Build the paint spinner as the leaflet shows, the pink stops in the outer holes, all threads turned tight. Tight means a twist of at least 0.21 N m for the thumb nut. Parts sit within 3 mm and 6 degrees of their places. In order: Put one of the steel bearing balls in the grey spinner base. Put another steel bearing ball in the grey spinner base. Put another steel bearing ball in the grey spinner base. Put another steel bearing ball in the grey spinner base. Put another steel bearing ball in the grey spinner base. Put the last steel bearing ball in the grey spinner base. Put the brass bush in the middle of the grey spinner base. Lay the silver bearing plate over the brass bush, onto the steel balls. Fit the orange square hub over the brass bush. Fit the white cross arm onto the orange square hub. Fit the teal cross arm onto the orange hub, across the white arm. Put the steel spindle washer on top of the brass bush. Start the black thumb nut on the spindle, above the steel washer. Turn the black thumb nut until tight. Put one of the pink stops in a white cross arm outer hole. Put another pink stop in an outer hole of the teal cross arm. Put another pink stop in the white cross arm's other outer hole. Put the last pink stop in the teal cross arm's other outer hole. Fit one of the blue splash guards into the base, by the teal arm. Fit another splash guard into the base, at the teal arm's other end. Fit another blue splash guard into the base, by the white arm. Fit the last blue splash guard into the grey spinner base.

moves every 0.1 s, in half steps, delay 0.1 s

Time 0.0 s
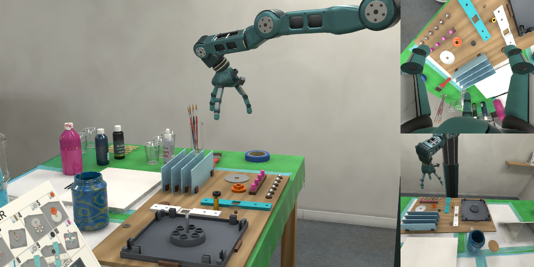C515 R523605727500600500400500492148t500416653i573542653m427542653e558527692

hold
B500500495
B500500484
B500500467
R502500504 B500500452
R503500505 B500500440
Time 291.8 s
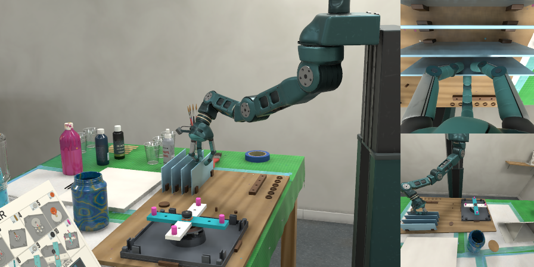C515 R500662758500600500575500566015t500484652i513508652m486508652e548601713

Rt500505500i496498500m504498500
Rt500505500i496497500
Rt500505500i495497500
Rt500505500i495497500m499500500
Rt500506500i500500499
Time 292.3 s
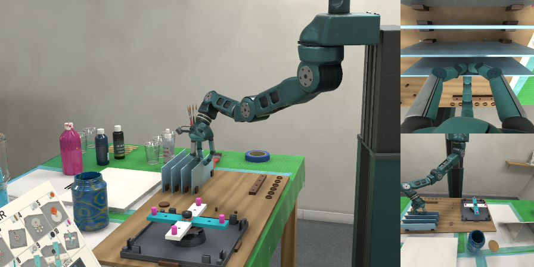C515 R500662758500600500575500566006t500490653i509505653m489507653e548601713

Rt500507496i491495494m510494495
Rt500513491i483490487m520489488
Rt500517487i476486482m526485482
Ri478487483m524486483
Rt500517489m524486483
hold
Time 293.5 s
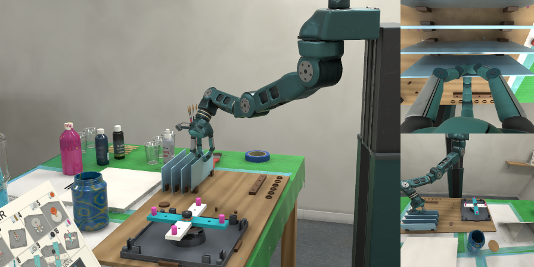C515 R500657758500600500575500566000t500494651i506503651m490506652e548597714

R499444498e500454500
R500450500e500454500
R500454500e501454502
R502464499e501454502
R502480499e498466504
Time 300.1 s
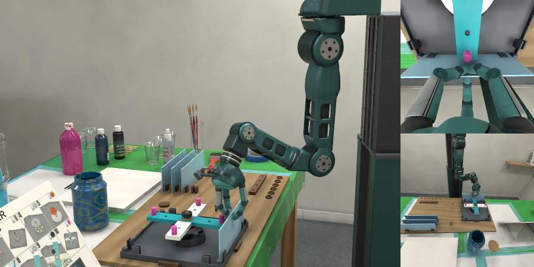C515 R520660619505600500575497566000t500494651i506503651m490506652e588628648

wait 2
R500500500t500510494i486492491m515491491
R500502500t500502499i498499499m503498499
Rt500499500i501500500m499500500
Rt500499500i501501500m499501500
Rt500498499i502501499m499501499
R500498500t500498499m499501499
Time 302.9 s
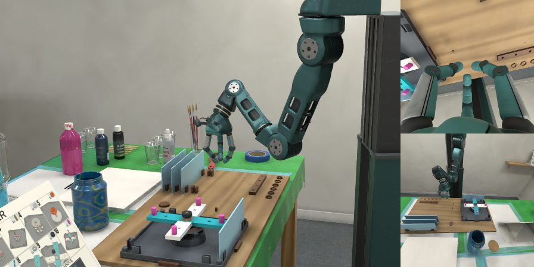C515 R516642706502600499590499543021t500482652i516509652m483510653e567622672

R494510608503488501500
R494512608503484501500
R495514607501482502500
R495516607501482502500
R496520604501480502500
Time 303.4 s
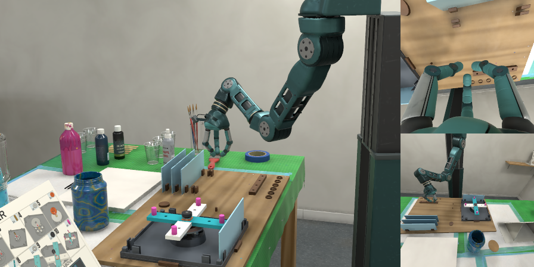C515 R514646735501600499584500555021t500482652i516509652m484510653e562612691

R494524598501480502500
R497526574501484502500
R498524547503490501500
R499516520503494501500
hold
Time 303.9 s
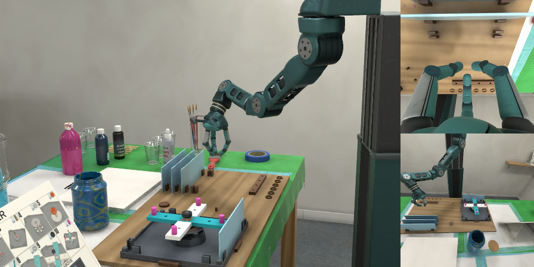C515 R514652755500600500575500566021t500482652i516509652m484510653e557596708

hold
hold
R500500500
B504500500
B517500500
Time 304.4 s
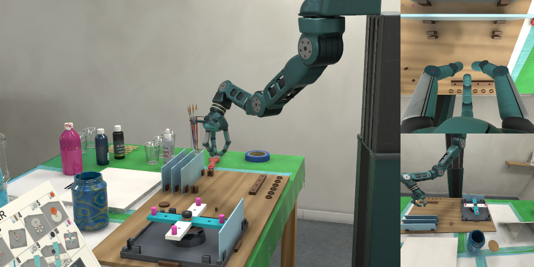C515 R514652755500600500575500566021t500482652i516509652m484510653e557595708

B533500500
B545500500
B548500500
R493504500499500498500 B543500500
B531500500
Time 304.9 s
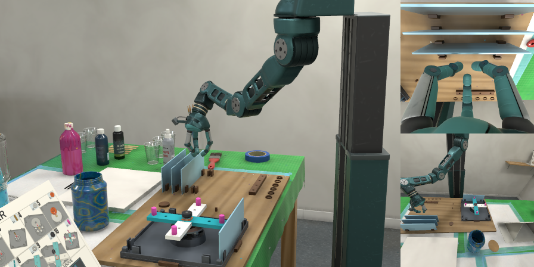C515 R493653757500600500575500566021t500482652i516509652m484510653e540595709

B514500500
hold
hold
hold
hold
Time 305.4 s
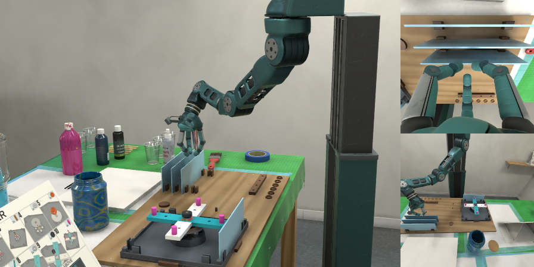C515 R489652757500600500575500566021t500482652i516509652m484510653e532595710

hold
hold
hold
hold
R502520499
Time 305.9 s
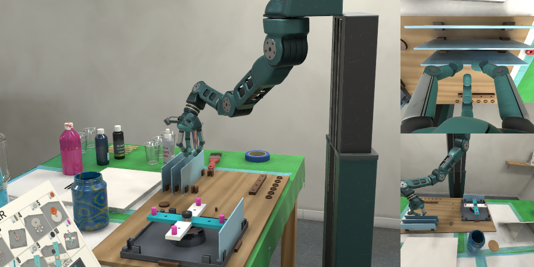C515 R489652757500600500575500566021t500482652i516509652m484510653e532595710

R497540499
R497550499
R498542501
R502526499
hold
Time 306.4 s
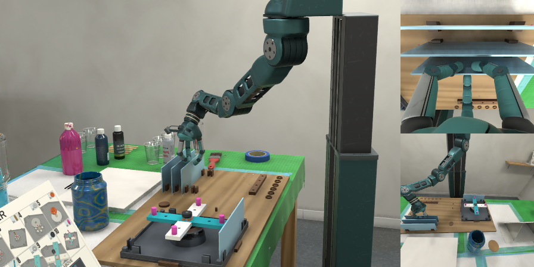C515 R488662757500600500575500566021t500482652i516509652m484510653e532594711

hold
hold
Rt500502500i498499500m503498500
Rt500504500i496498500m505497500
hold
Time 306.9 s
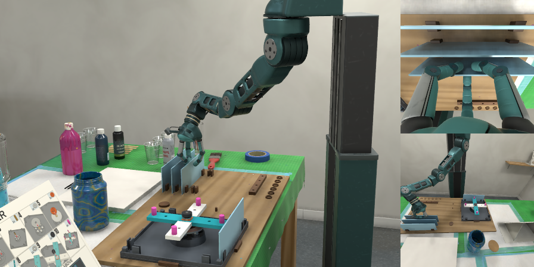C515 R489662757500600500575500566019t500482652i516509652m485509653e532594711

Rt500504500i496498500m505497499
Rt500504500i496497500m505497499
Rt500504500i496498500m505497500
Rt500500501i495497500m500500499
Rt500499500i495497499m500500499
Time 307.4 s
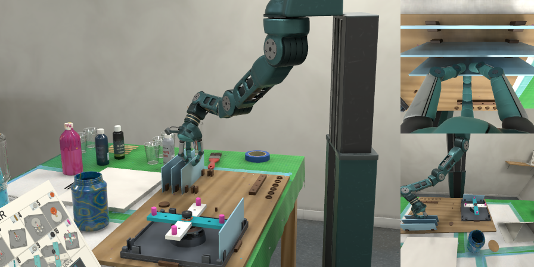C515 R489662757500600500575500566008t500488653i511506653m490506653e532594711

Ri494497499
Rt500502499i497499498m502499499
Rt500509496i490494493m511493494
Rt500516492i482489487m520488488
Rt500518489i477487482m525486482
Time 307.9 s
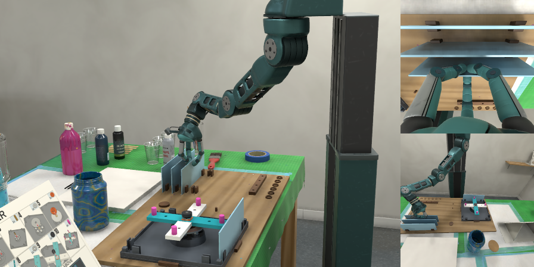C515 R489662757500600500575500566003t500491651i507504652m489506652e532594711

Rt500515491i478487483m524486483
hold
Ri479488484
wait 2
R500476500
R499452498
R497432488500502500500
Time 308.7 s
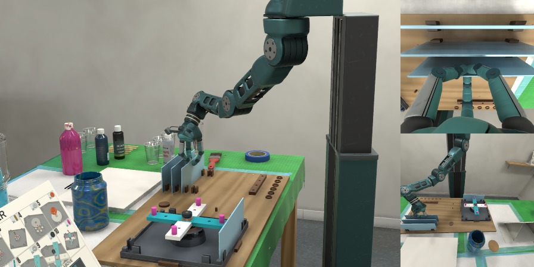C515 R489661757500600500575500566000t500493650i506503651m490506652e532594710

R490424471
R482432442500506500500
R473450414501510497500
R469466398501510497500
R466474393499510498500
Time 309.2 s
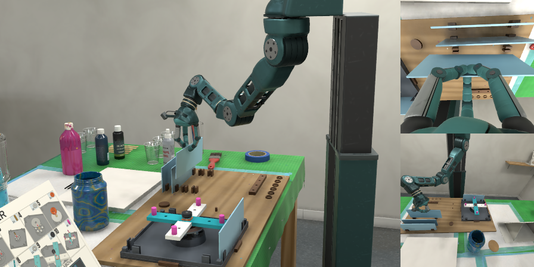C515 R485644746500600500578499563000t500493650i506503651m490506652e532603702

R466482393499508498500
R467486394
R467490394
R467494394499500498500
R466496393
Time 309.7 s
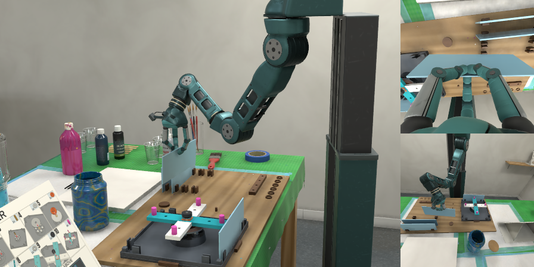C515 R476639717502600501581498558000t500493650i506503651m490506652e530613685

R466498393499498498500
R466500393499496498500
R467502394502496499500
R467502394502496499500
R467504394500496500500
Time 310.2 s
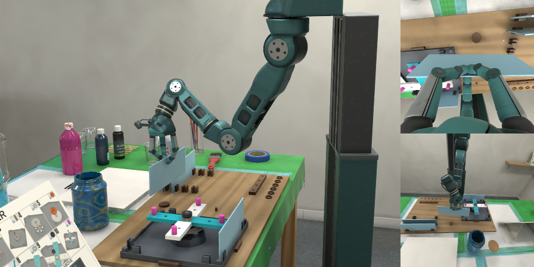C515 R467639689504600501580496560000t500493650i506503651m490506652e527617671

R469506393499494498500
R467508394
R467510394500496500500
R467514394500496500500
R466518397500494500500
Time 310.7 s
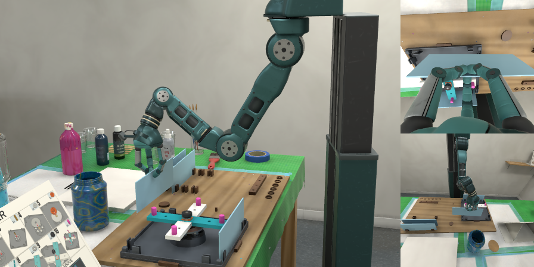C515 R458641660505600502577495563000t500493650i506503651m490506652e524618658

R469520405
R479522427499498498500
R486524451499498498500
R493514478
hold
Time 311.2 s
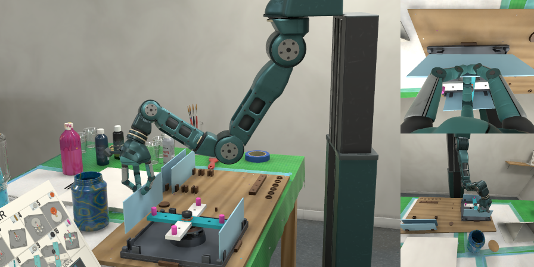C515 R451647638506600502575494566000t500493650i506503651m490506652e521617649

hold
hold
R500500500
hold
R500504500
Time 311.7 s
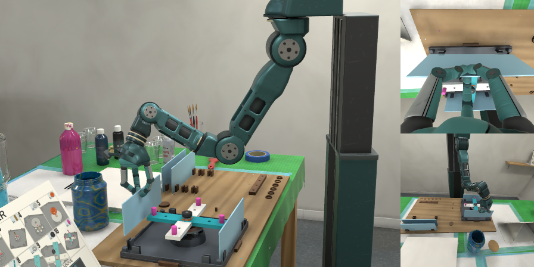C515 R451647637506600502575494566000t500493650i506503651m490506652e521617649

R500512500500498500500
R503518501
R503520501500498500500
R501516502
hold
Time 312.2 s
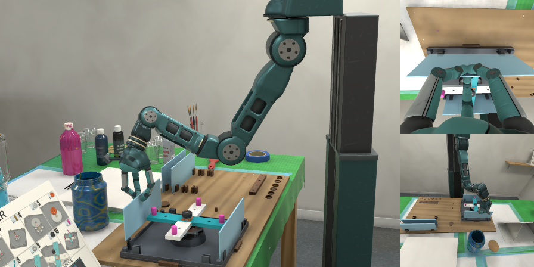C515 R451651637506600502574494567000t500493650i506503651m490506652e522617649

R500500500
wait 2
R500500500
R500502500500498500500
R500504500
R500506500
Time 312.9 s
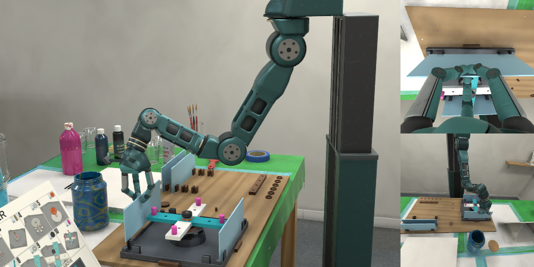C515 R451652637506600502573494568000t500493650i506503651m490506652e522618649

R500510500
R502512499
R500510500
R500510500
R500510500
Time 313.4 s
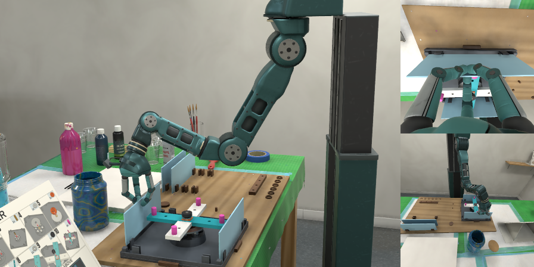C515 R451655637506600502573494568000t500493650i506503651m490506652e523618649

R501512502
R501510502
R500510500
R500510500
R502512499
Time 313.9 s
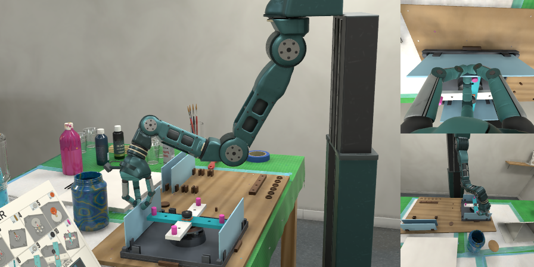C515 R451657638506600502573494568000t500493650i506503651m490506652e524618649

R502512499
R500510500
R500506500
hold
R500500500
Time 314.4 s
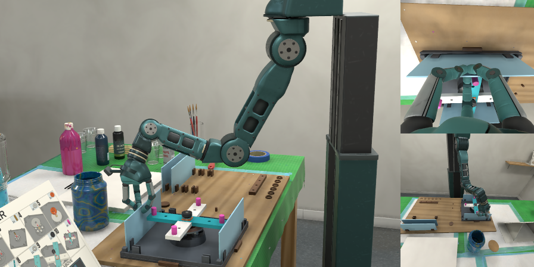C515 R452660637506600502573494568000t500493650i506503651m490506652e525619649

hold
hold
hold
hold
hold
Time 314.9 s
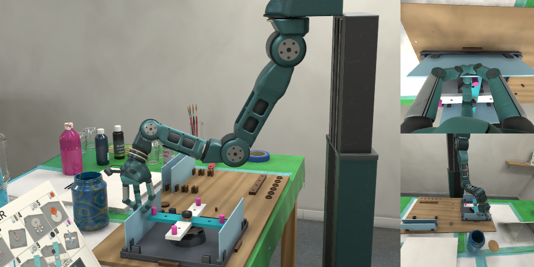C515 R452660637506600502573494568000t500493650i506503651m490506652e525619649

R500502500t500512493i482489486m521488485
Rt500503498i493496494m511494493
Rt500492502i506503500m498501499
Rt500488502i510506501m494503500
Rt500488503i511507502m494504501
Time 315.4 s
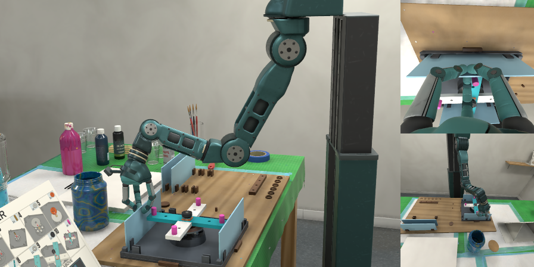C515 R452661637506600502573494568005t500490651i508504650m488507652e525619649

R500496500i510506502m494503501
R500478500t500498500i504502501m498501500
R499456503t500501500i500500501
R502442518500504500500i498499500m501500500
R507436539500510500500
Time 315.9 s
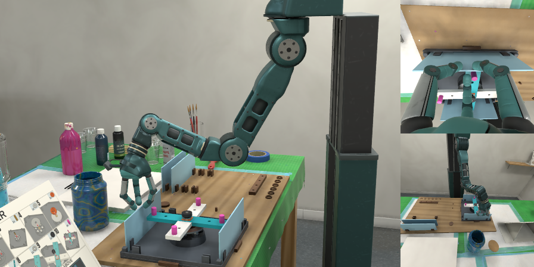C515 R451656638506600502573494568023t500480652i518510653m483510652e524618649

R511444565498516501500
R514458588498520501500
R518472601500524500500
R518482604500524500500
R518488604500524500500
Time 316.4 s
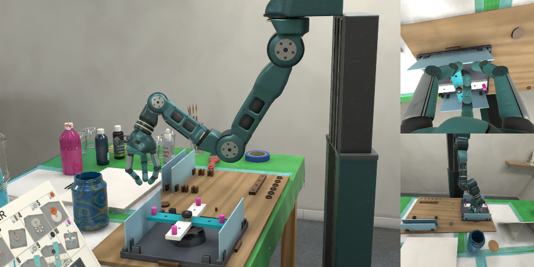C515 R455643659504600500584496554021t500481653i516509653m484509652e523618656

R516492605503526501500
R515494604503526501500
R518498604501524502500
R518500604500524500500
R518502604500524500500
